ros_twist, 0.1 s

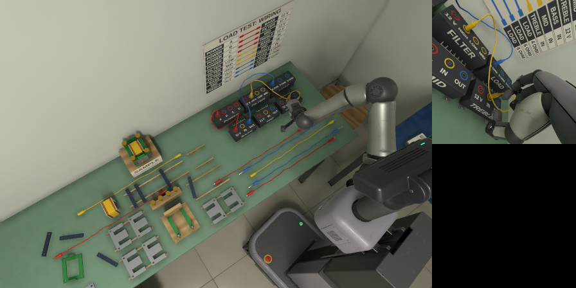R 487 -279 133, 7 -28 -96, 87 -46 19, 10, tips 15 23 91, 15 56 91, 6 36 62, -8 34 55. Base. Camera 224 442 1329, 28 -28 -92, -68 -73 1

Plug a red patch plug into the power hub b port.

twist: {linear: {x: -0.087, y: -0.018, z: -0.086}, angular: {x: -0.54, y: 0.34, z: 0.30}}
gripper: {position: 0.011}
thumb: {thumb_x: 0.000, thumb_y: 0.000, thumb_z: 0.000}
index: {index_x: 0.000, index_y: 0.000, index_z: 0.000}
middle: {middle_x: 0.000, middle_y: 0.000, middle_z: 0.000}
ring: {ring_x: 0.000, ring_y: 0.000, ring_z: 0.000}
cmd_vel: {linear: {x: 0.000, y: 0.000}, angular: {z: 0.00}}
